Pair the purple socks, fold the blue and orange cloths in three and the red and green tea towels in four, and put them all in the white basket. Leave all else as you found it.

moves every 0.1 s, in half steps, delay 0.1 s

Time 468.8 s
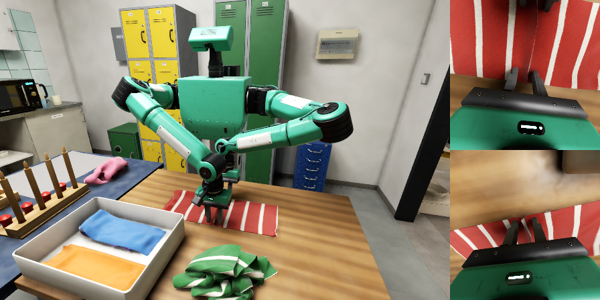C522 R489625398500600504404499528031e421520436 L498624430494597476404500528031e578536404

R498506503500500500500
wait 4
R498506503500500500490 L502506501501500498490
R498506503500500500490 L502506501501500498490
R498506503502500501490 L502506501499500497490
L500506500498500499495
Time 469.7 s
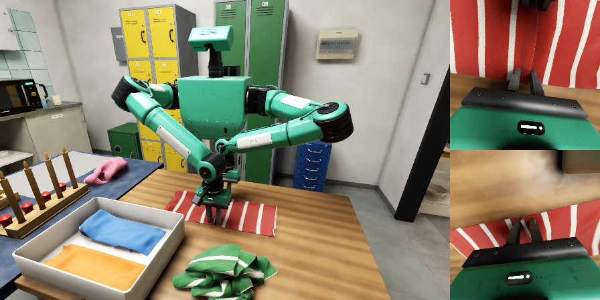C522 R489625398500600503404499528016e421520436 L498624430494597477404501528020e579536404

hold
hold
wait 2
R498506503500500500492 L499506502501500498491
R498506503500500500492 L499506502501500498491
R498506503500500500494 L499506502500500500495
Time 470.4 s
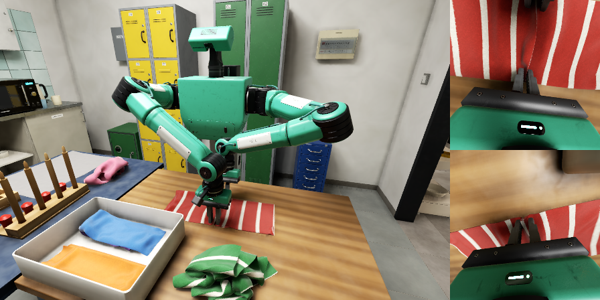C522 R489625398500600504404499528013e421520436 L498624430494597477404501528007e578536404

hold
hold
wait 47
R499506502500498500526
R499504502
R498502503
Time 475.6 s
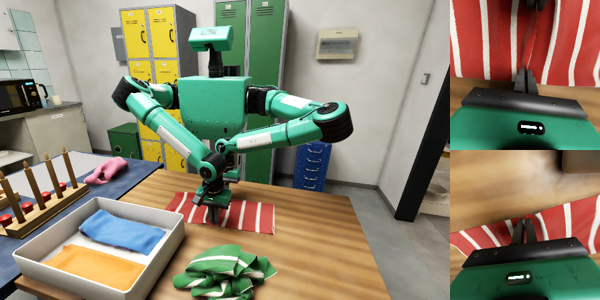C522 R489625398500600503404499528009e421520436 L498624430494597476404501528004e578536404

R498500503
R499498502
R499496502502500501500
R502494501
R502492501
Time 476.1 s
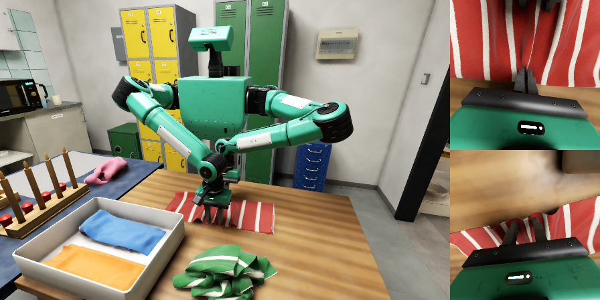C522 R489624398499600504404498528033e421520436 L498624430494597477404501528004e578536404

R502494501
R502496501
R502496501
hold
hold
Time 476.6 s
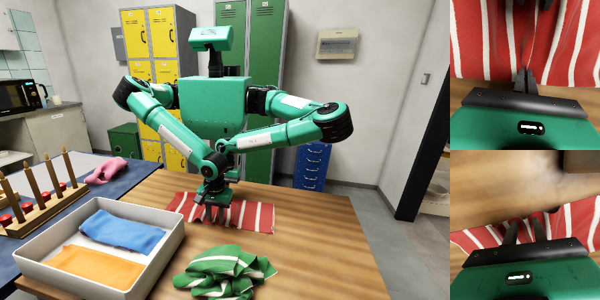C522 R490623398499600504404498528033e422520436 L498624430494597477404501528004e578536404

hold
R502500501
Re498518496
R503504502e493528495
R502506501e495524497
R500508500e502518497
R500506500e501512498
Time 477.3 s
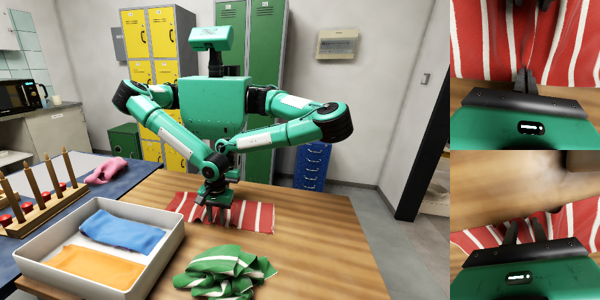C522 R491624398499600504404498528033e421523436 L498624430494597477404501528004e578536404

R501506503e501512498
Re498512499
R499506502
hold
hold
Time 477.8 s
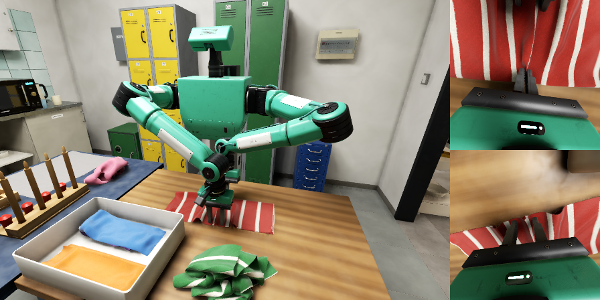C522 R491625398499600504404498528033e421524435 L498624430494597476404501528004e578536404

R495506504500500500490
R492506504500500500490
R492506504500500500490
hold
R498506503502500501497
hold
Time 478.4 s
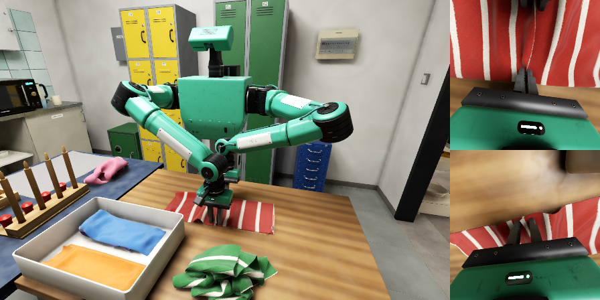C522 R490625398500600504404499528019e420524436 L498624430494597476404501528004e578536404

hold
R498506503500500500500
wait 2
R498506503500500500492
R498506503500500500492
R498506503500500500494
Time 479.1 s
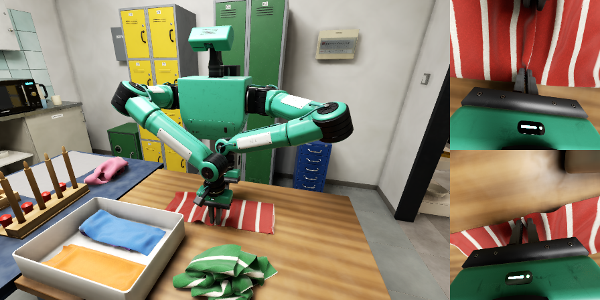C522 R490624398499600504404498528009e420524436 L498624430494597476404501528004e578536404

R498508503500500500495
hold
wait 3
R498502503 L499498502
R498492503503500499500 L499490502
R498482503502500497500 L499478502503500499500
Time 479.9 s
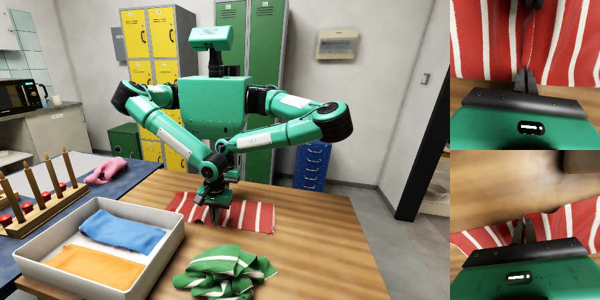C522 R490624398499600503404498528005e420523436 L498624430494597477404501528004e578536404

R498470503502500497500 L499466502
R495458504502500497500 L499458502502500501500
R496452502502500497500 L499456502502502501500e513466506
R496452499 L497456501504502501500
R496456499503500499500 L497458498506500499500
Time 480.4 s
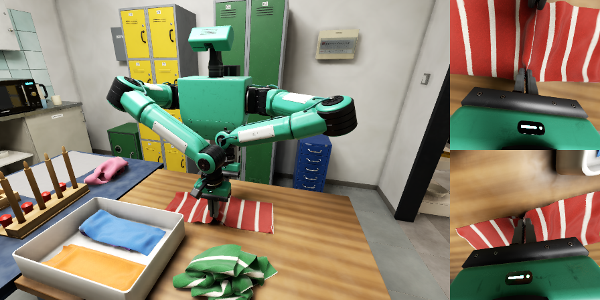C522 R489616398502600506404500528005e416519437 L498616430493597478404500528004e581530405

R496460499504500498500 L497462498504500498500
R496466499 L498468499
R496474499503500499500 L497476501501500498500
R497482501 L497484501
R497490501 L497492501
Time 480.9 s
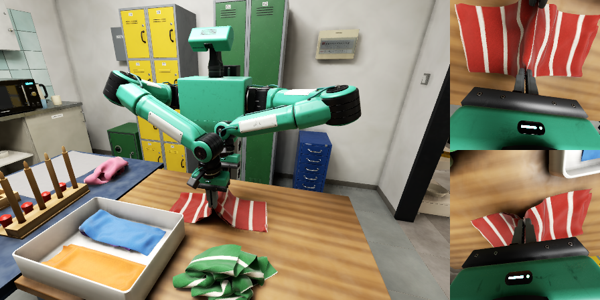C522 R488606397502600509404500528005e414515438 L498607429494598482404500528004e583524407

hold
R499498502 L499498502
hold
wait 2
R499490502 L499490502
R497480501 L499480502503500499500
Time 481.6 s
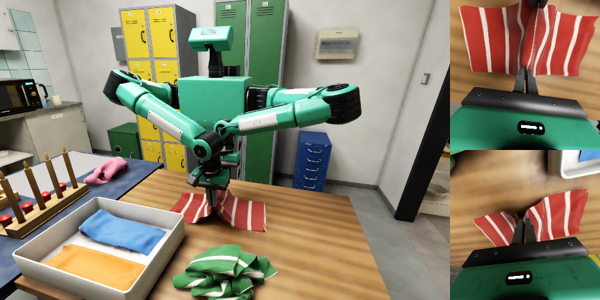C522 R488605397502600509404500528005e414515438 L498606428495598482404500528004e583523407

R498468499501500498500 L497470501
R498462499503500499500 L497462498e505474506
R497454498503500499500 L497454498503500499500e509470508
R497448498503498499500 L497450498e512468511
R497448498503500499500 L497448498503502499500
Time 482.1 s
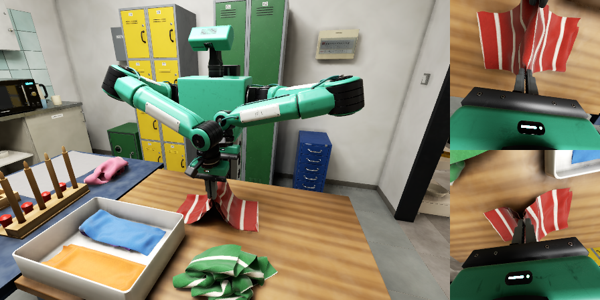C522 R488596396503599510404500528005e413511439 L497596427495599484404499527004e585518408

R497448498503500499500 L497448498
R497448498 L498448499501500498500
R497446498 L498448499
R496446499 L496446499
R496448499 L496448499
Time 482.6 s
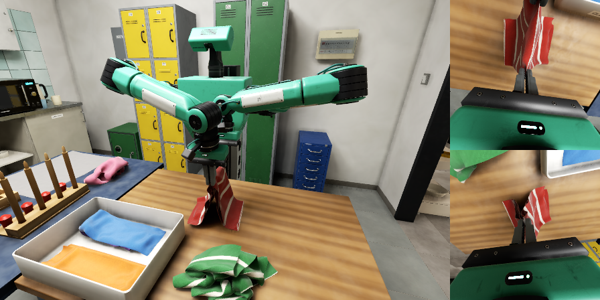C522 R488582395503599512404500528005e412506441 L497583426495599485404499528004e587510411

R496448499 L496448499
R497446498 L497448498
R493448495 L495448497e502472511
R491450492497500501500 L493450493497500501500
R487450486494500501500 L487452486494500501500
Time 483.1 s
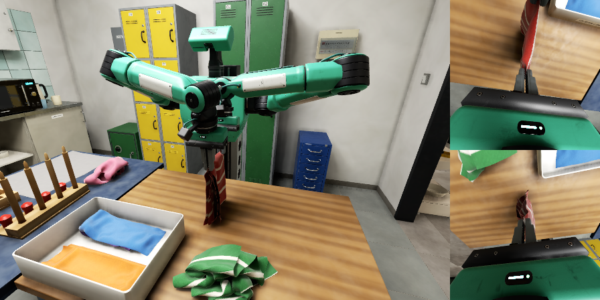C522 R487569393503599512404500528005e412500443 L496569425495599485404500528004e589504414

R484452481492500502500 L482454480492500502500
R479458478491500503500e502476511 L477456477492500502500
R475462476491500503500 L475460476492500502500
R477468477493500503500 L479466478493500503500
R480474479494500501500 L482474480493500503500
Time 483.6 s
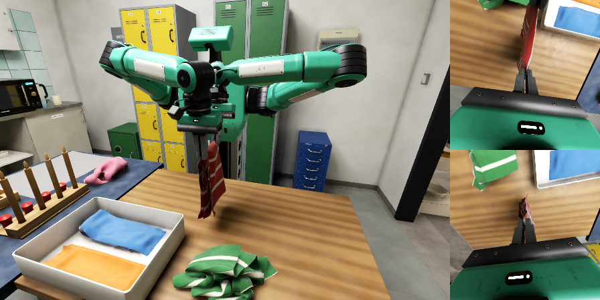C522 R482558387501600504404500528005e412493446 L491558419494597478404500528004e586498416

R486480485 L486482485
R490486490497500501500 L490488490497502501500
R492492497 L493492495
hold
L498498503
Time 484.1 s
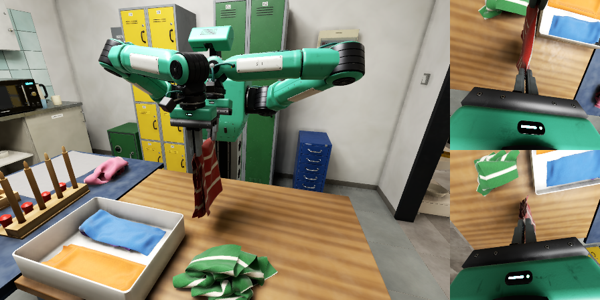C522 R479554384501600502404500528005e411492447 L489555415492597476404500528004e585497415

hold
hold
hold
hold
L499498504
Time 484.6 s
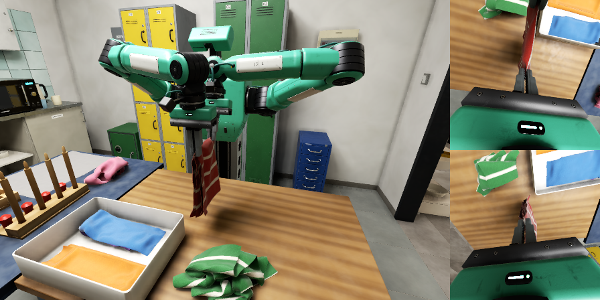C522 R479554384501600502404500528005e411492447 L489555415492597476404500528004e585497415

hold
hold
L498498503
hold
hold
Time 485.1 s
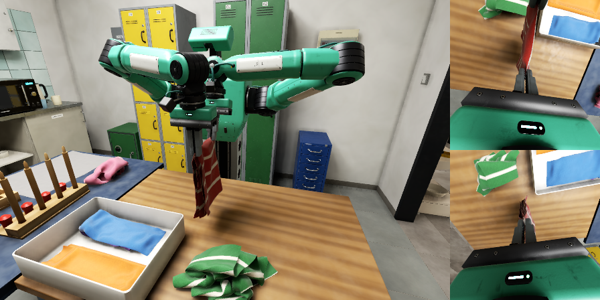C522 R479554384501600502404500528005e411492447 L489555415492597476404500528004e585497415

hold
hold
hold
hold
hold
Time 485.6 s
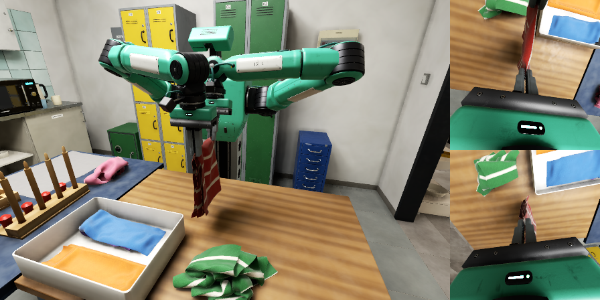C522 R479554384501600502404500528005e411492447 L489555415492597476404500528004e585497415

hold
hold
hold
hold
hold
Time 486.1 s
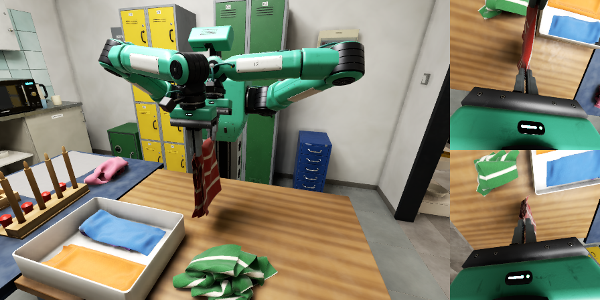C522 R479554384501600502404500528005e411492447 L489555415492597476404500528004e585497415

hold
hold
hold
hold
hold
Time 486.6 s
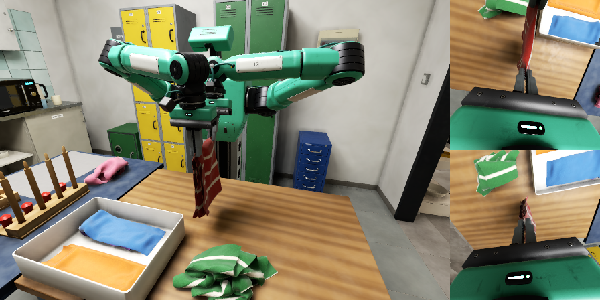C522 R479554384501600502404500528005e411492447 L489555415492597476404500528004e585497415

hold
R493496495497500501500 L493496495497500501500
R487492486 L487492486
R480488476496500502500 L481488478496500499500
R476486469494500501500 L474486470494500501500e481492496
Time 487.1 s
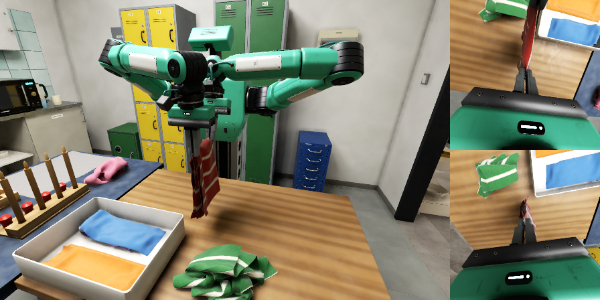C522 R478553382500600501404500528005e411492447 L487554413492596475404500528004e584496415

R472484464493500503500 L471484465493500503500
R466484462492500502500 L468484461493500503500
R465486459492500502500 L465484459492500502500
R463488458492500502500 L463486458492500502500
R463490458493500503500 L462490459492500502500
